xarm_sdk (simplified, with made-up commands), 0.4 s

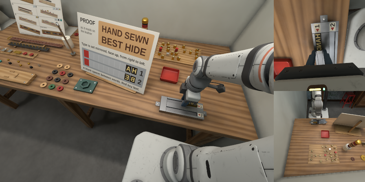R 327 33 39, 0 0 -100, -100 -6 0, 26. Base. Camera -8 170 541, 54 16 -83, 29 -96 0
arm.set_servo_cartesian([327.1, 32.6, 38.9, 179.8, 0.3, -86.6])
arm.set_gripper_position(202)
base.move(0.0, 0.0, 0.0)

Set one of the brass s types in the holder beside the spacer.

arm.set_servo_cartesian([345.0, 38.0, 63.9, 180.1, -0.7, -84.7])
